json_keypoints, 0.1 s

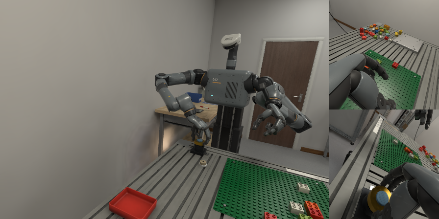R 493 20 70, -1 1 -100, 10 99 1, 53, tips 16 12 124, 27 83 125, 6 81 125, -14 43 56. L 520 294 203, 51 -45 -73, -53 -84 14, 27, tips 16 -16 123, 26 -76 125, 6 -44 75, -13 -40 66. Base. Camera 1311 361 426, -79 -56 -23, -59 81 6
{"right": {"points": [494.5, 19.2, 189.8, 489.3, -16.2, 69.6, 496.8, 56.6, 70.1], "thumb": [15.8, 12.3, 123.8], "index": [26.8, 82.8, 125.1], "middle": [5.6, 81.1, 124.9], "ring": [-13.5, 42.7, 56.3]}, "left": {"points": [458.1, 348.2, 290.8, 507.3, 274.7, 206.3, 532.4, 314.2, 199.7], "thumb": [16.5, -16.3, 123.2], "index": [26.2, -76.2, 124.9], "middle": [5.6, -43.9, 74.7], "ring": [-13.1, -40.1, 66.4]}, "base": [0.0, 0.0, 0.000]}

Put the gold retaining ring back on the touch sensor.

{"right": {"points": [497.2, 19.6, 189.7, 505.8, -19.5, 69.4, 485.2, 59.6, 70.0], "thumb": [15.8, 6.3, 123.8], "index": [26.8, 87.8, 125.1], "middle": [5.6, 87.1, 124.9], "ring": [-13.6, 41.7, 58.3]}, "left": {"points": [459.1, 348.7, 290.3, 508.1, 275.1, 205.7, 533.4, 314.9, 199.1], "thumb": [16.6, -16.4, 123.3], "index": [26.3, -76.9, 125.5], "middle": [5.6, -43.9, 74.8], "ring": [-13.3, -40.4, 66.1]}}
